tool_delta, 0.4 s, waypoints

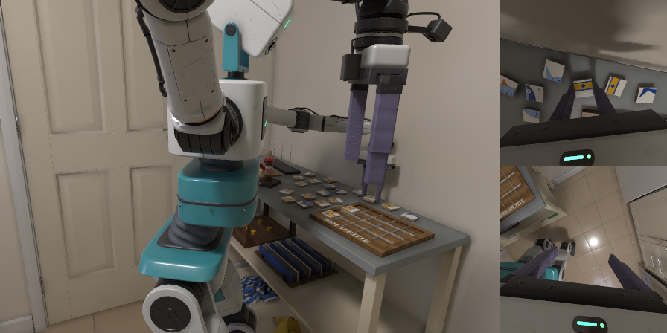R 178 114 475, 0 100 0, -9 0 -100, 128. L 483 404 1146, 0 100 0, 73 0 -68, 44. Base. Camera 433, 1 26 97, 100 -4 0

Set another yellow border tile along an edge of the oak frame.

R500500500 L460529470500499509494 B500500500
